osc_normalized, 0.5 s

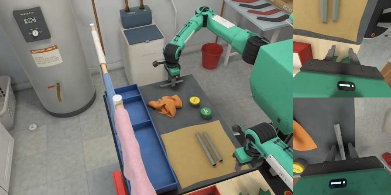R 439 -412 22, -1 0 -100, 2 -100 0, 41. L 380 196 74, 0 -1 -100, -100 1 0, 45. Base. Camera 831 517 923, -17 -68 -71, -95 29 -5

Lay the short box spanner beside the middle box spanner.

[0.006, 0.014, -0.018, 0.000, 0.000, 0.000, 0.39, 0.000, 0.000, 0.000, 0.000, 0.000, 0.000, 0.18, 0.000, 0.000, 0.000]
